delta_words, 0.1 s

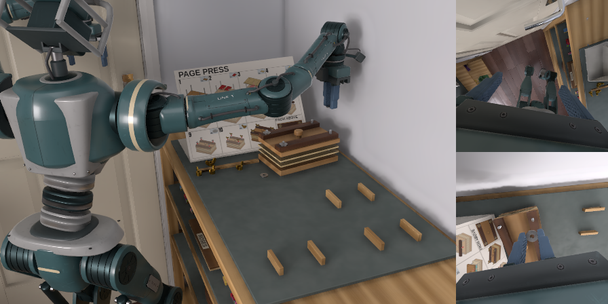R 287 506 1385, 0 100 0, 43 0 -90, 22. L -474 398 1567, 0 100 0, 96 0 -28, 110. Base. Camera 708, -2 43 90, 100 4 0

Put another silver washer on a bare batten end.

R right 1 down 8 near 1 tipaway 0 close 5 L right 1 near 1 tipaway 0 B500500499
